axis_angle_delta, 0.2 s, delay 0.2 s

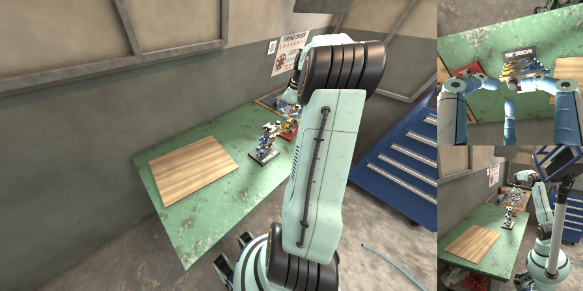R 306 -458 288, -2 -4 -100, 64 76 -4, 40, tips 0 -28 132, 24 14 133, -25 14 132. Base. Head -37 47. Camera 38 161 709, 55 -42 -73, -61 -80 0

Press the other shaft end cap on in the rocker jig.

position: -3.7 0.0 2.4; rotation: 0.54 0.84 -0.03 0.3; gripper: 4.0; thumb: 0.0 0.0 0.0; index: 0.0 0.0 0.0; middle: 0.0 0.0 0.0
base: 0.0 0.0 0.0
